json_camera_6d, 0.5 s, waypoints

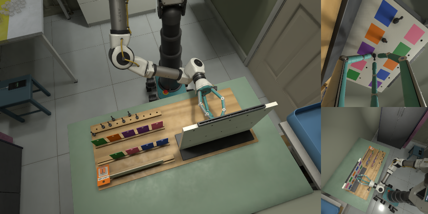R 238 53 809, 24 85 -47, -5 -47 -88, 25, tips 0 -19 200, 16 9 200, -16 9 200. Base. Camera 889, -4 -44 -90
{"arm": {"position": [0.238, 0.053, 0.809], "rotation": [0.969, -0.234, 0.076, -0.045, -0.475, -0.879], "gripper": 0.025, "thumb": [0.000, -0.019, 0.200], "index": [0.016, 0.009, 0.200], "middle": [-0.016, 0.009, 0.200]}, "base": [0.000, 0.000, 0.000]}

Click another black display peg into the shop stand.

{"arm": {"position": [0.113, 0.024, 0.833], "rotation": [0.968, -0.236, 0.084, 0.098, 0.051, -0.994], "gripper": 0.025, "thumb": [0.000, -0.019, 0.200], "index": [0.016, 0.009, 0.200], "middle": [-0.016, 0.009, 0.200]}, "base": [0.000, 0.000, 0.000]}
